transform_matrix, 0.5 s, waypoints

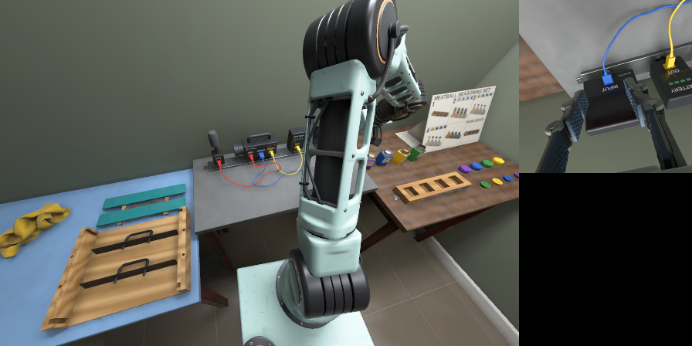R 509 -323 177, 52 4 -85, -8 100 0, 55. Camera -4 122 639, 63 -11 -77, -17 -99 0
matrix: -0.852 -0.079 0.517 0.509 -0.066 0.997 0.043 -0.323 -0.519 0.002 -0.855 0.177; gripper: 0.055

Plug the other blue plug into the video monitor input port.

done
